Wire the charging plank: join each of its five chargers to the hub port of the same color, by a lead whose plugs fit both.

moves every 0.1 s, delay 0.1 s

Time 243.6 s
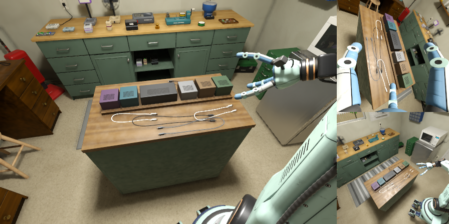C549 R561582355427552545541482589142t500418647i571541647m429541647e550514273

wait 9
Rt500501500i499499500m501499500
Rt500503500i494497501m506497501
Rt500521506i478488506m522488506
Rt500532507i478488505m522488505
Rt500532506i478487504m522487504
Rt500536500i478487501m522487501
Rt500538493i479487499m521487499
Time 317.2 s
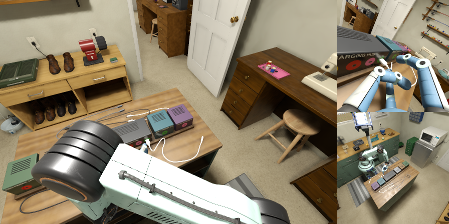C549 R469646323545501589589500455033t500528602i518507644m474503646e463562271

hold
hold
R512483500497501502500
R524468501493502504500
R536476507490506504500
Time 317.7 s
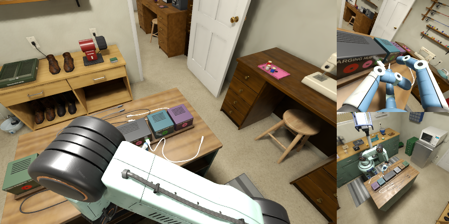C549 R472642323546503589589500454032t500528602i515508646m474503646e466557271

R543492514489510504500
R542499518488512505500
R540501517488513506500
R538502515489513508500
R535502514490513510500
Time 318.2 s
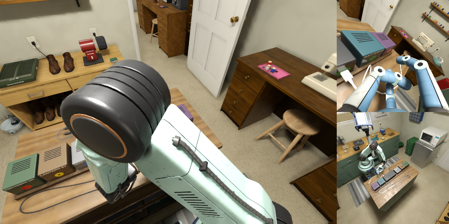C549 R494636330559526577580497440032t500528602i515509646m474503646e484539279

R533501514491513511500
R532501514493513512500
R532502513494513512500
R531501513494512513500
R531501513495512513500
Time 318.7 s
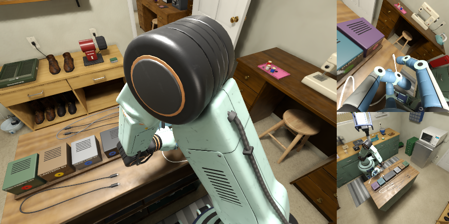C549 R512638337567549555563501423032t500528602i515509646m474503646e502529286

R532501513496512514500
R532502512497512514500
R533502513498512514500
R533502513500512514500
R534502513501512515500
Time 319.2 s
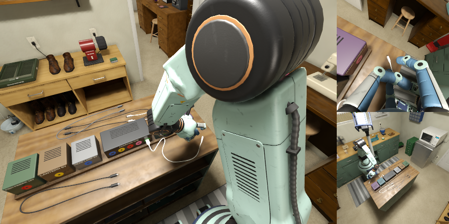C549 R530640344562570536543509410032t500528602i515509646m474503646e519522287

R535502513502511515500
R537502514503511514500
R539503515504511514500
R540503515505510514500
R542502515507509514500
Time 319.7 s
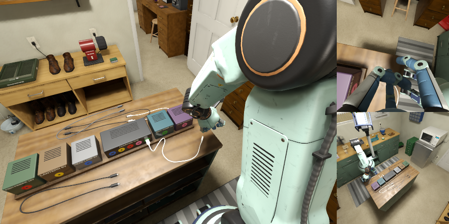C549 R550641352546584527518521404032t500528602i515508646m474503646e532519286

R544503516509509513500
R546504517510509512500
R547504518511509512500
R548504518512507510500
R549504518513506508500
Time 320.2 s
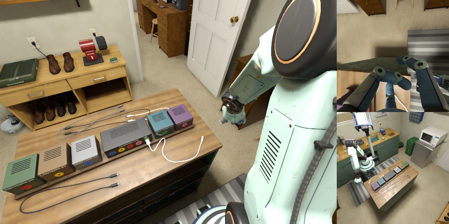C549 R574643362529589535494539408032t500528602i515508646m474503646e543519289

R545504517512505507500
R543503516511505505500
R545502517512504503500
R548502518513504502500
R549503518513504501500
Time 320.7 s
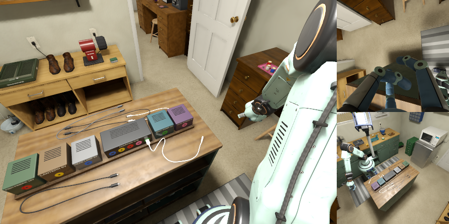C549 R600646371522582552480556420032t500528602i515508646m474503646e557524297

R549505519512503500500
R550505519511503499500
R549505519510503498500
R536504514508502498500
R515503506
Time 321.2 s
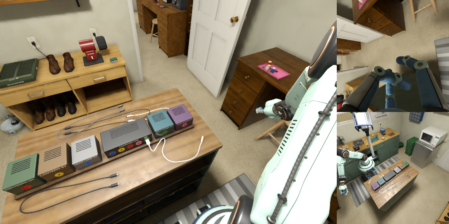C549 R627647382526569567475572435032t500528602i515509646m474503646e574534305

hold
hold
hold
hold
R500500500
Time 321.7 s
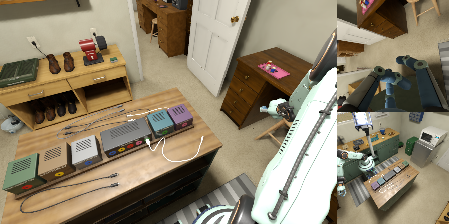C549 R631648384527567569475574438032t500528602i515509646m474503646e576537306

B500502500
B500505500
B500509500
B500512500
B500515500
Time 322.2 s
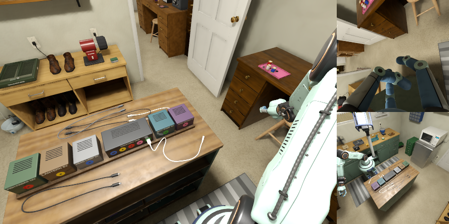C549 R631648384527567569475574438032t500528602i515509646m474503646e576537306

B500518500
B500521500
B500524500
B500527500
B500529500
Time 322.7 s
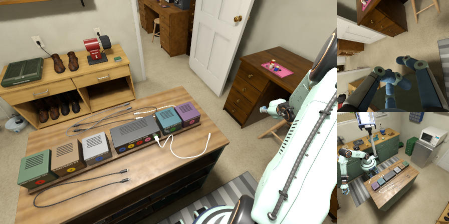C549 R631648384527567569475574438032t500528602i515509646m474503646e576537306

B501531500
B501532500
B500534500
B500536500
B500537500
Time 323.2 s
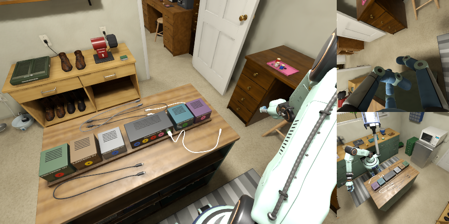C549 R631648384527567569475574438032t500528602i515509646m474503646e576537305

B500537500
B500539500
B500539500
B501539500
B501539500
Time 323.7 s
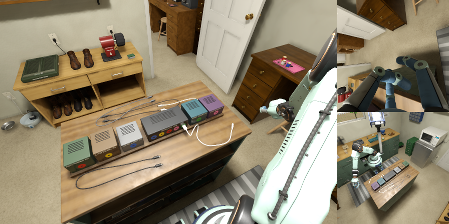C549 R631648384527567569475574438032t500528602i515509646m474503646e576537306

B500537500
B500536500
B500535499
B500534499
B500532500
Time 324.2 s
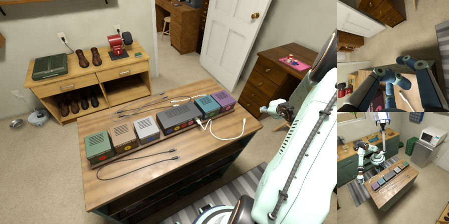C549 R631648384527567569475574438032t500528602i515509646m474503646e576537306

B500530500
B500527500
B501525500
B501523500
B500520500
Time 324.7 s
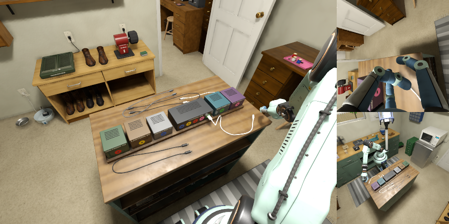C549 R631648384527567569475574438032t500528602i515509646m474503646e576537306

B500517500
B500513500
B500510500
B500507500
B500504500
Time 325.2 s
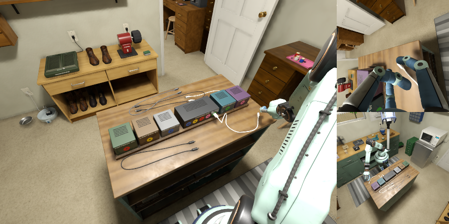C549 R631648384527567569476574438032t500528602i515509646m474503646e577536306

hold
hold
hold
hold
hold
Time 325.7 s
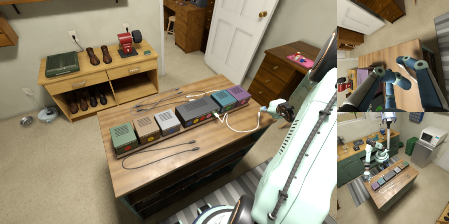C549 R631648384527567569475574438032t500528602i515509646m474503646e576537306

Ri501501501m506506502
Rm509506501
hold
Rm505501500
hold
hold
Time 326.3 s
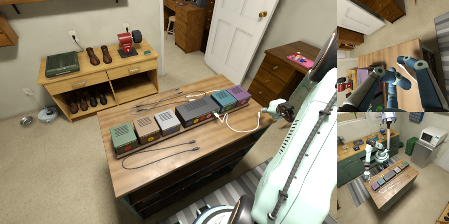C549 R631648384527567569475574438028t500528602i516509647m482509647e576537306

hold
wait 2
R499515500
R497527499500501500500
R498521499
hold
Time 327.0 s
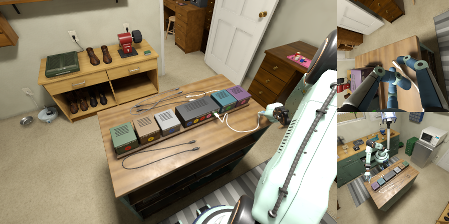C549 R630655383527567569475574438028t500528602i516509647m483509647e578540308

hold
R500500500
hold
R499501502
R497502503500499500500
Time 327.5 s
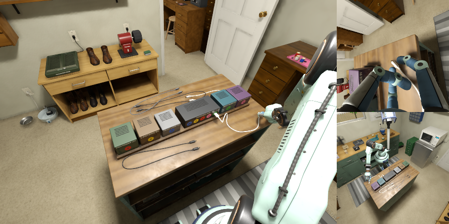C549 R630656384527567569475574438028t500528602i516509647m483509647e579541309

R496502503
R497502503500499500500
R497502503
R496503503500499500500
R496503503
